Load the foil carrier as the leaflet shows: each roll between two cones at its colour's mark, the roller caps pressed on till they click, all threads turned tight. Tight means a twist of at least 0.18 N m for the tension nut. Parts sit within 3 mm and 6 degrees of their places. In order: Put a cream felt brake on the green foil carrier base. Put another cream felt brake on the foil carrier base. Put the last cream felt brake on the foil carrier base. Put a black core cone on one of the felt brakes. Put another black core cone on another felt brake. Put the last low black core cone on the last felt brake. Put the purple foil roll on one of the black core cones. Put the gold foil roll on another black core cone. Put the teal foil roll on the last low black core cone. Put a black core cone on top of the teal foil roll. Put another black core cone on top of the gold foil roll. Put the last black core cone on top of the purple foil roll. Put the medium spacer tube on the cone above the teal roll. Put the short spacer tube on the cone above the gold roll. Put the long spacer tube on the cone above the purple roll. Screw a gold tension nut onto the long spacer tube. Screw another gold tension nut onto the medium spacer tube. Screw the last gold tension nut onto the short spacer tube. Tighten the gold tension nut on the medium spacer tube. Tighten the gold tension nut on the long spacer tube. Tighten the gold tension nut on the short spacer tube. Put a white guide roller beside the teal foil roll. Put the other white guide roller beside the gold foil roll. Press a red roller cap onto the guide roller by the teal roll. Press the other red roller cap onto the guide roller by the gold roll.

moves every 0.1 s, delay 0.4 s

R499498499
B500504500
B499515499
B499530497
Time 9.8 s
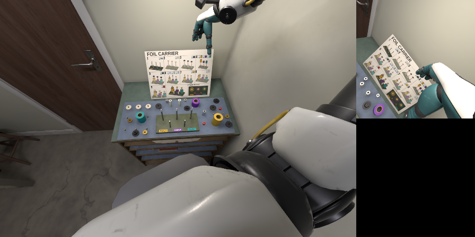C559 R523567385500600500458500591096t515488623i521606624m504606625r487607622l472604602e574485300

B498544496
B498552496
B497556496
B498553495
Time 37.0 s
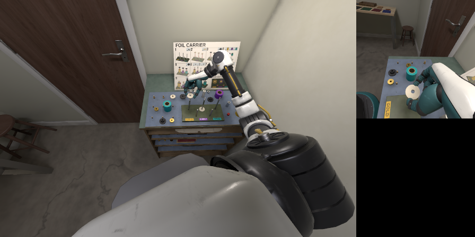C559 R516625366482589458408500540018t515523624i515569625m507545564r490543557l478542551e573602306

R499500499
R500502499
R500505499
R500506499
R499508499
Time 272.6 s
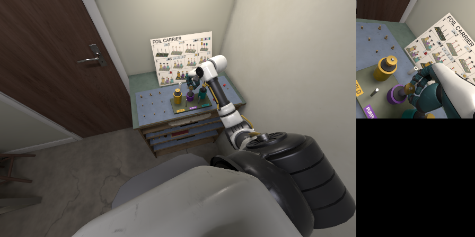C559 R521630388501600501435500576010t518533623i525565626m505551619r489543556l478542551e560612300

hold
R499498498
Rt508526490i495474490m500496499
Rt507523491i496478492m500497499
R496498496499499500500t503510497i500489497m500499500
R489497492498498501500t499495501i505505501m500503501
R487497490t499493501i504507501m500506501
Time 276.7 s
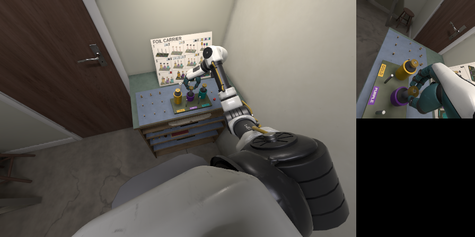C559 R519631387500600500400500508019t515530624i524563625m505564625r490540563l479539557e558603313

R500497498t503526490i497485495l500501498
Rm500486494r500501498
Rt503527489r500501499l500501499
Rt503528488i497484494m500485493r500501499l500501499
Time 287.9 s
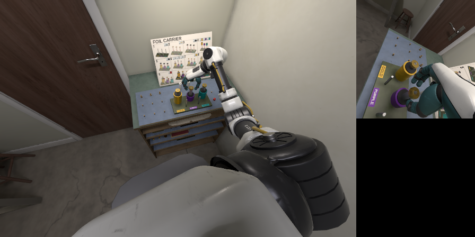C559 R518631386499600500400499509039t515520624i524573626m506574625r490541564l478540558e559603312

Rt500503500i500494500m501496500
R500499499t500503500i500494499m500496500
R500499499t500503500i500500499m500495500
Rt500503500m499500500
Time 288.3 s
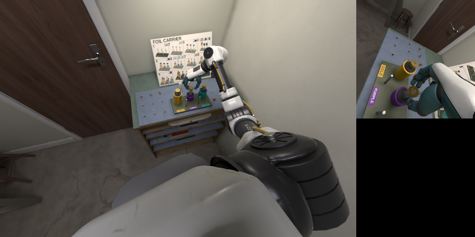C559 R519630387499600500400499509030t515524624i524568626m506570625r490540566l479539560e559603312

Rt500504500m500501500
hold
Rt500504500i500501500
Rt500503499i499498500m500497499
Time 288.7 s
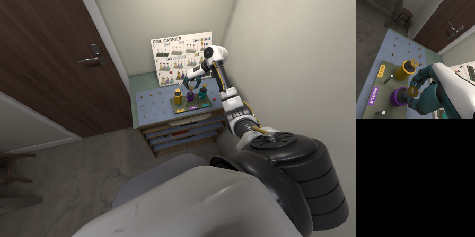C559 R519630387499600500400499509023t515527624i524565625m506566626r490540566l479539560e559603313

Rt501513496i499493498m500491497r500500498l500501498
Rt502522492i498487496m499487495r500500497l501500497
Rt502524491i498487496m499486495l501500497
Rt502524491r500500497l501500497
Rm500487495r500500497
Rl500500498
Rr500500497l500500498
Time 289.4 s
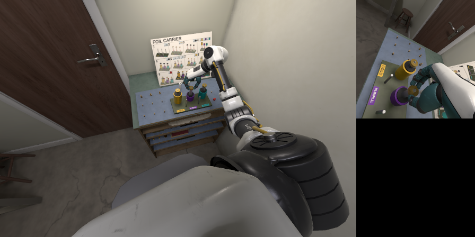C559 R519630387499600500400499509019t516532624i524565625m506566625r490540564l479539558e559603313

R499498499500505500500
R499498499500514500500r500501497l500501498
R500498499500520500500
R500498499500522500500t504527489i498487496m499486494r500501498l500501498
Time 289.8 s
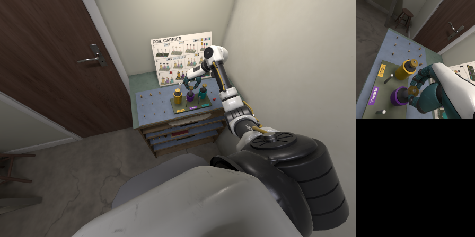C559 R519630387499600500400499509019t515532624i524565625m506566625r490540561l479539555e559603313

R500498499500523499500t505528489m499485494r500501498
R499498500500523499500t507527489l500501499
R499498500501523500500r499501499
R500498501501524500500
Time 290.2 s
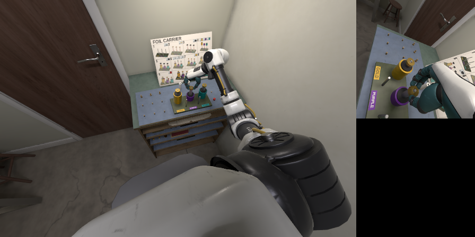C559 R519630387499600500404499528018t513532623i524564625m506566625r490541558l479540553e561605310

R500498501500521500500t512527489r500502499l500501500
R500498501500515499500
R499498499500510499500t514527489i497486495
R499498498500508500500
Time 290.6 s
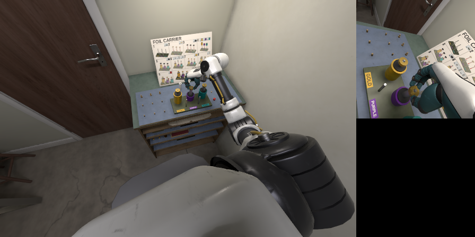C559 R519630386499600500418499557016t508533623i525563625m505566625r490542556l478541551e563608304

R498498498500507500500i496484494m500492496
R498498498500507500500
R498498497500511500500
R498498498500517500500t514527488i496483494m501493497
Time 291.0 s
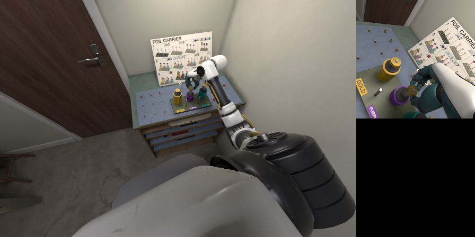C559 R519630387499600500431500572014t510533623i525565625m505561624r490543556l478542551e561611301

R498498498500518500500
R498498498500514499500t517526488i496482493
R496498497500510500500
R495497496500508500500t515524489m500496498
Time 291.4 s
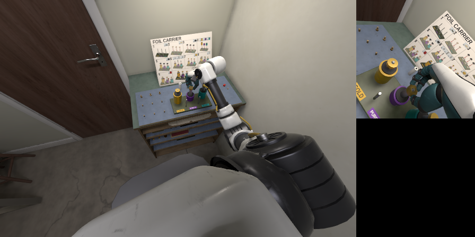C559 R519630387499600500441499581014t509534623i525566625m505561623r490543556l478542551e559613299

R495497496499507500500
R494497496499507500500
R494497497500511501500t516524490i497480493m500498500
R494497497500517501500
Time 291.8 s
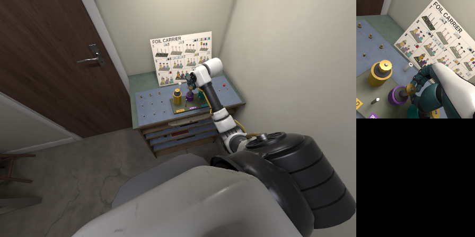C559 R520630387499600501458499591011t511536622i523566625m506558622r490543556l478542551e554616297

R494497497500521501500
R493497497499522500500t518524489
R493497497499519500500t509525490i498482495m499492497
R492497498500513501500
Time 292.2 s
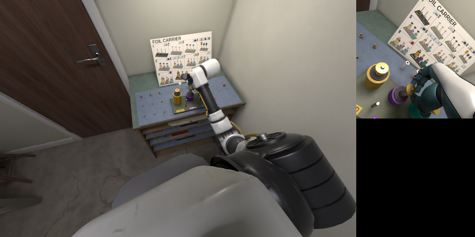C559 R520630387500600500471499596010t510536622i523566625m506556622r490543556l478542551e550617296

R492497498500509501500i499482495
R493500498499507500500t510517492i499482494m500494497
R493501497499507500500i498482494
R493501497499507501500t510516493m500491496
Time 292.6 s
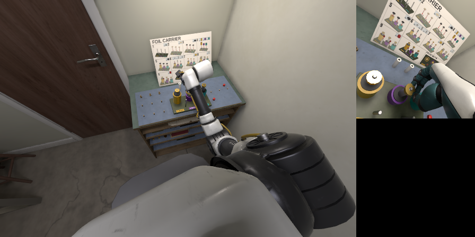C559 R520630387500600500499500600001t508543620i522564625m506553621r490543556l478542551e540619295

R493501497499510501500i497482494
R493501497499515501500t510516493m500489495
R494501497499520501500t510517493i498482494
R494501497499522501500m500487494
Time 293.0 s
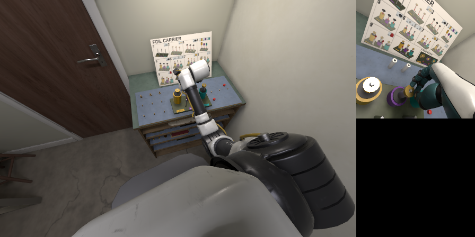C559 R520629387501600501511499599000t508548619i523562626m506556623r490543556l478542551e536619295

R494501497500522501500
R494501497500522501500t511517492i497483493m498486493
R494501497499522501500i497483493m497485493
R494501497499522501500
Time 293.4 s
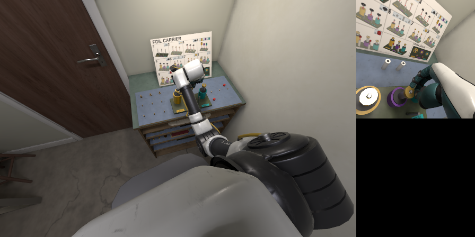C559 R520629387500600500534500594000t507549619i524560626m507557624r490543556l478542551e530619295

R494501497499518500500t511515493i496484494
Rm502484492
hold
R495501497499500501500
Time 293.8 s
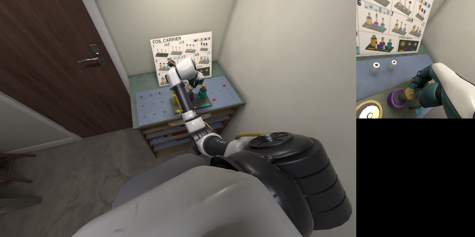C559 R520629387500600501562499579000t507552618i525558625m504558625r490543556l478542551e523617297

hold
hold
R499498499500500500500
hold
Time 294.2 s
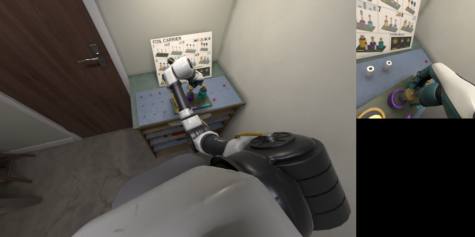C559 R520629387501600501571499570000t508554618i525557625m507559626r490543556l478542551e520615299

Rt508514493i496486494m497482491
Rt506513494m497483492
Rt506514493
Rm499483491
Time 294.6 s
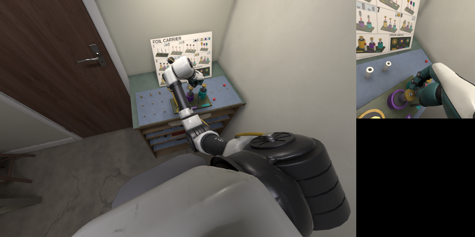C559 R521629388501600502572498569000t512553618i524553624m508559626r490543556l478542551e520615299

R500498498500500500500t507514492
hold
Rm503488493
Rt504510493i498491496m503493496
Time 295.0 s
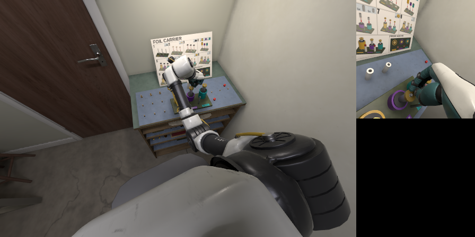C559 R521628388500600502572498569000t511553619i523551623m506559626r490543556l478542551e521615299

R500498499500500500500
Rt502509493i498492497
R499498499i498492497
Rt501509493m499493497
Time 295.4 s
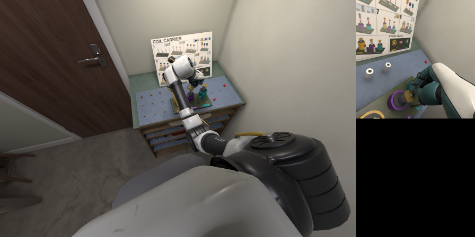C559 R521628388500600502572498569000t515556618i523551623m504549622r490543556l478542551e521615299

Rt500509492i499493498
R498500498500499500500t499506494i499496499m500497498r499500501
R496504495498498501500t498489502i501507503m501507502r499500503l500500502
R495506494497498501500t497469507i502521505m501520505r500498507l501497505
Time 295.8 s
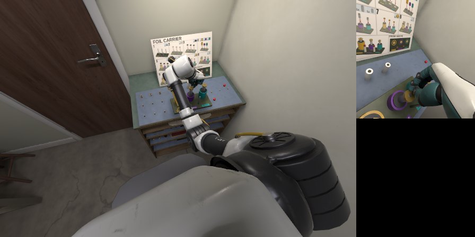C559 R521628388500600502572498569000t516555617i525550623m505549622r490543556l478542551e521615300

Rt497462508i503525505m500522505r500497508l501497507
R498507497498488500500i502525503m501518503
R500506499499469500500t499481503i500515499m501513501r500499503l500500504
R501501500501454500500t500493501i498504498m501507500r500500502
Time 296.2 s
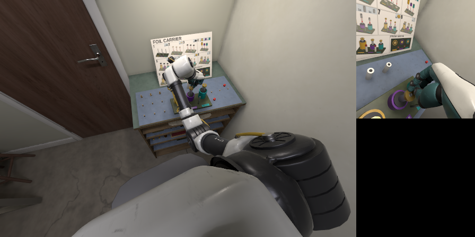C559 R520628388500600502571499570000t516555614i526550624m505548621r490543558l478542552e521615299

R500497498501448500500t501499501i498499499m501504500
R499496498501447500500t501501501
R499497498501447501500i499498500
R499497499501447501500t501501501i499499499m500499500
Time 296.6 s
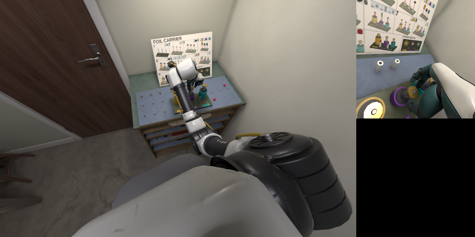C559 R520631387499600499549501587040t513519622i527576627m505572626r490540565l478539559e525617297

R499497499500446501500
R499498499500446501500t501501501i499500499
R499497499500446501500
R499497499500447501500i499500500
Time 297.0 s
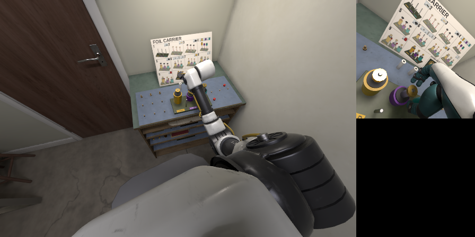C559 R520631387500600500476500597040t514519623i525574627m506574626r490540566l478539560e544619296

R499497499500447501500
R499497499500457502500
R498496499500477502500
R499497499
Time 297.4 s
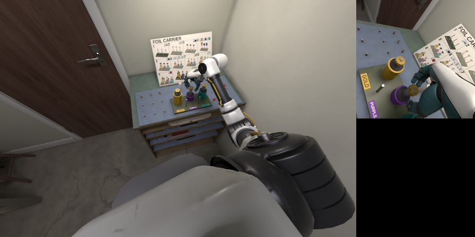C559 R519631387501600500416501554038t514520624i524574625m506573626r490540566l478539560e562610303

hold
hold
Rt500504500i500494500m500495500
hold
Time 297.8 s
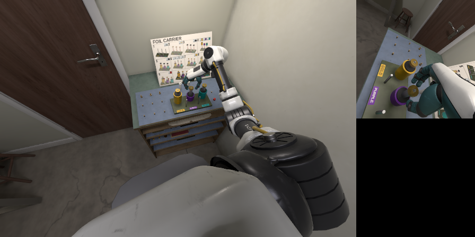C559 R519630386499600500400499509038t515520624i524574626m506573625r490540566l478539560e559603312

Rt500504500i500494500m500494500
R499498498t500504500i500494500m500494500
R499498498i500494500m500494500
Rt500503500i500499499m500500499
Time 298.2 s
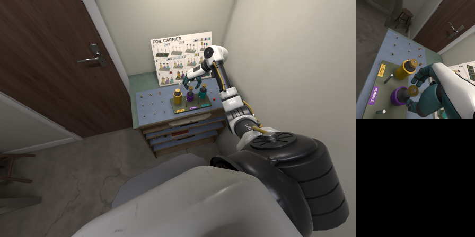C559 R519630387499600500400499509034t515522624i524571626m506571626r490540566l478539560e559603313

Rt500504500i500501499m500501499
Rt500504500
Rt500504500
Rt500499500
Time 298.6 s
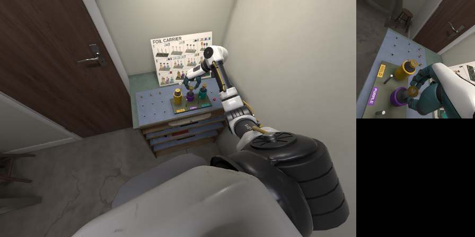C559 R519630387499600500400499509024t515526624i524565626m506565626r490540566l478539560e559603313

Rt501510497i499495499m500494498r500500499l501500499
Rt502521493i498489497m500488496r500500497l501500497
Rt503529488i498485495m499485494
Rr500500497l501500497
Rt503528489m499486494r500500497l501500497
R499498499
Rr500500497l500500498
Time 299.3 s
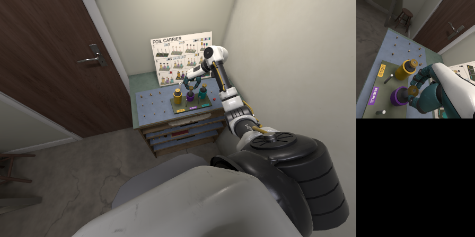C559 R519630387499600499400499509020t515531624i524565625m506566625r490540565l479539559e559603313

Rr500501497l500500498
hold
Rr500501498l500501498
hold
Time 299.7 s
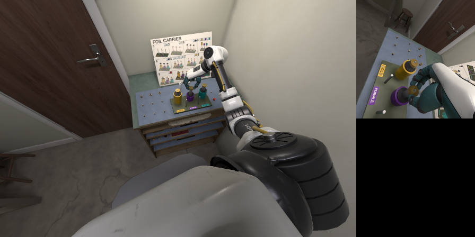C559 R519630387499600500400499509018t515532624i524565625m505566625r490540561l479539555e559603313

hold
Rt502527489r500501499l500501499
hold
hold
Rr499501499l500501499
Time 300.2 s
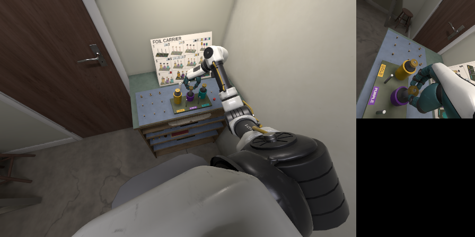C559 R519630387499600500400499509018t515532624i524565625m505566625r490542557l478541552e559603313

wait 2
R499498499500509500500
R499498499500518499500
R499498499500522500500
R499498499501523500500
R499498500501523500500
R500498500500523500500
R500498501500524500500t509527489r500501500
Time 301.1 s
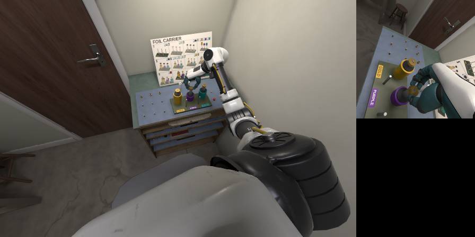C559 R519630387499600499402500521017t514532624i524564625m505565624r490543556l478542551e560604310

R500498502500523499500
R501498502500518499500t513527489i496488496m501486494
R500498500500512500500
R499498498501509500500
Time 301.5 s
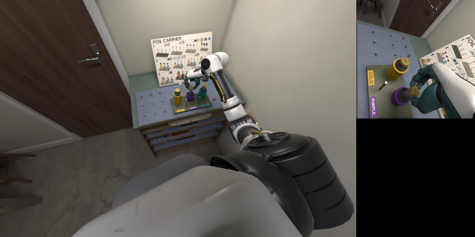C559 R519630386499600500414499550016t508533623i525563624m505565625r490543556l478542551e563608305

R499498498501508500500t513527489i497485495m499488495
R499498498500508499500
R499498498499509499500t515527488
R499498498500514500500
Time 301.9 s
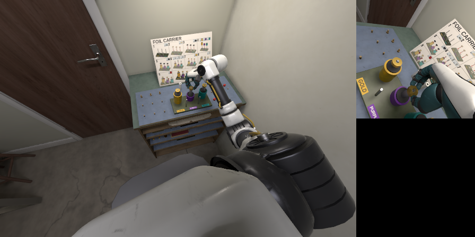C559 R519630387499600500429500570016t509533623i524564625m507564624r490543556l478542551e562611301

R499498498500519500500t516527488i497484494m500491496
R499498498500522500500
R496497497500523500500t515525489i498481493m500496498
R495497496500523500500
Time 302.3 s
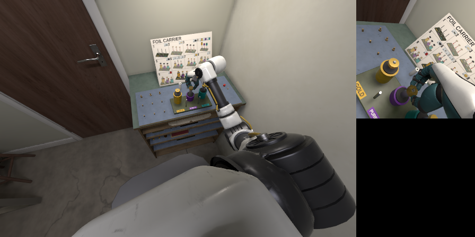C559 R519630387499600500437500578015t508533623i524565625m506562624r490543556l478542551e559613300

R494497497500523500500m500500501
R494497497500523500500
R494497497499522500500t509524490i497483495m500493498
R494497498499517500500
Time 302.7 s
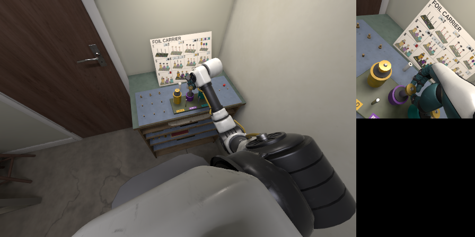C559 R520631387499600500462500593010t511536622i523566625m506556621r490543556l478542551e552616296

R495497498500512500500
R495497498500509500500t513520492i496482494m499492496
R495498497500507500500
R495501497499507500500t511515494i498483494m499490495
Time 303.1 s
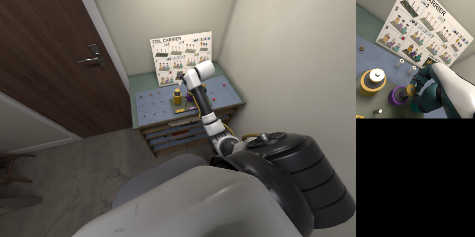C559 R520631387499600500493500600006t506539621i525565625m506556622r490543556l478542551e542619294

R496501497499508501500
R496501497499513501500
R496501497499518501500i497483494m499489495
R495501497499521500500t512515494
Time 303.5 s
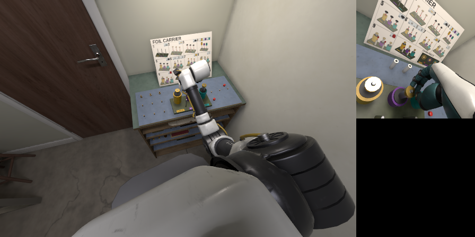C559 R520630387500600501508499600000t506548618i523563625m506557623r490543556l478542551e537619295

R495501496500522500500m499489495
R495500497500522500500i496484495m499488495
R496500497499522501500
R496500497499523501500t512512495m500487494
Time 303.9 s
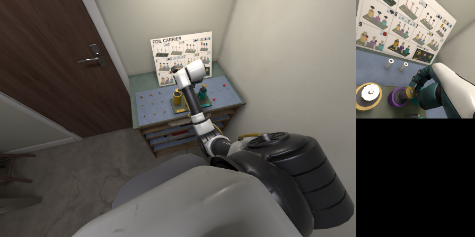C559 R520630387500600500526500596000t506550618i525561625m506557623r490543556l478542551e531619295

R496501496499521500500i497485494
R496501496499514500500t512512495i497485494m500485493
R496501496
hold
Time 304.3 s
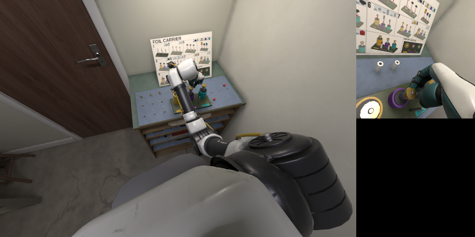C559 R520630387500600501555500583000t506553617i524558625m505558625r490543556l478542551e524617296

Rt511511495i497485494m498483492
R499498498500500500500
hold
hold
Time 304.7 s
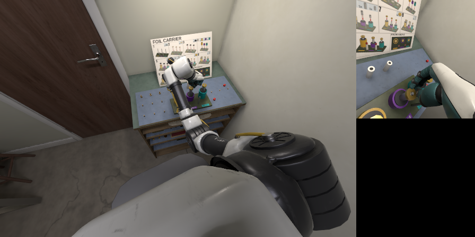C559 R520630387500600501572499570000t506555617i524557625m508559626r490543556l478542551e520615299

Rt508513494m496482491
hold
Rt507511494i497489495m496483491
R497502495499498500500t506498500i499498498m496490494r500498502l500499501
R496505494498498501500t504477505i500513502m497504498r501496505l501499504
